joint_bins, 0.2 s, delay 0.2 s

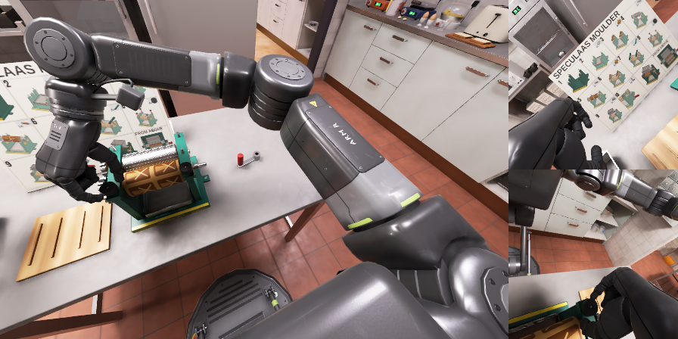R joints 107 -2 -85 69 128 -81 -63, 411 149 957, 0 -1 -100, -69 72 -1, 19, tips 15 23 124, 15 71 125, 7 44 74, -10 40 66, -22 39 59. L joints 139 76 -112 97 95 -69 10, 513 419 1014, 0 0 -100, -98 19 0, 17, tips 17 -24 106, 17 -69 107, 6 -44 74, -10 -40 66, -21 -40 59. Torso joints 192. Base. Camera 141 -30 1266, 53 -29 -80, -40 -91 6

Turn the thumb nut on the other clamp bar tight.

128 128 128 128 128 127 128 33 128 131 128 128 125 128 128 128 128 128 128 128 128 128 128 128 128 128 128 128 128 128 47 128 128 128 128 128 128 128 128 128 128 128 128 128 128 128 128 128 128 128
